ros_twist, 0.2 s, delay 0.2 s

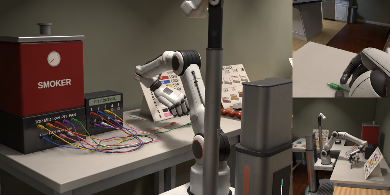R 502 -336 53, 3 -51 -86, -100 -7 0, 6, tips 25 47 155, 25 87 157, 9 62 106, -14 57 94, -30 56 84. Base. Camera -844 1197 522, 71 -68 -18, -69 -72 0

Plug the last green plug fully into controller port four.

twist: {linear: {x: -0.028, y: -0.008, z: -0.048}, angular: {x: 0.00, y: 0.00, z: 0.00}}
gripper: {position: 0.006}
thumb: {thumb_x: 0.000, thumb_y: 0.000, thumb_z: 0.000}
index: {index_x: 0.000, index_y: 0.000, index_z: 0.000}
middle: {middle_x: 0.000, middle_y: 0.000, middle_z: 0.000}
ring: {ring_x: 0.000, ring_y: 0.000, ring_z: 0.000}
little: {little_x: 0.000, little_y: 0.000, little_z: 0.000}
cmd_vel: {linear: {x: 0.000, y: 0.000}, angular: {z: 0.00}}
